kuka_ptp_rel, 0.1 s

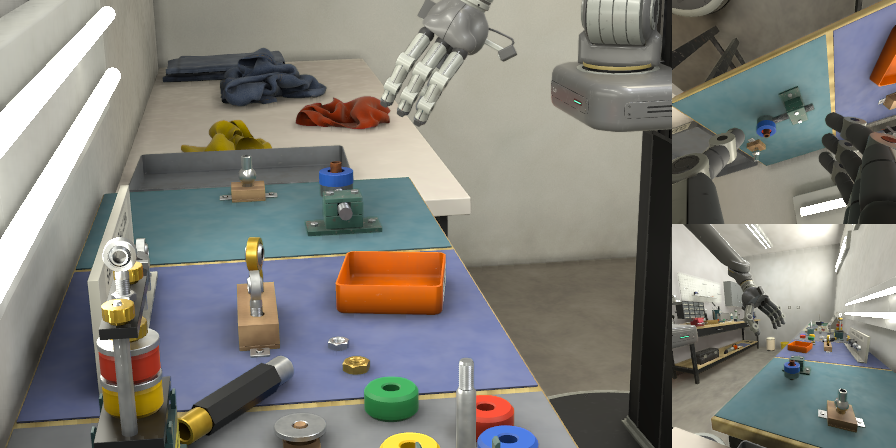R joints -56 3 -18 132 -49 35 0, 480 215 1051, 48 -5 -87, 42 89 18, 105, tips 0 -66 176, 30 63 178, 0 63 178, -30 63 178. Torso joints 770. Camera 839 1959 1399, -12 -95 -29, -99 14 -3

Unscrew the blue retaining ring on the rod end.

PTP_REL {A1 3.65, A2 2.75, A3 0.05, A4 -3.10, A5 8.44, A6 1.34, A7 -9.10}
GRIP(106.4)
